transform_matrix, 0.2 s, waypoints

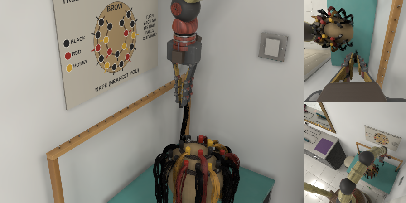R 645 4 1069, 0 -1 -100, 97 26 0, 12. Base. Camera 15 746 1543, 64 -62 -45, -70 -72 0
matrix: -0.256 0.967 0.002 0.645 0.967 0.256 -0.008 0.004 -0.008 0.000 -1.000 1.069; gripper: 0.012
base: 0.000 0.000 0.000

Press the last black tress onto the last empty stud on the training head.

matrix: -0.833 0.553 -0.004 0.602 0.553 0.833 -0.002 0.047 0.002 -0.004 -1.000 1.050; gripper: 0.000
base: 0.000 -0.001 0.001
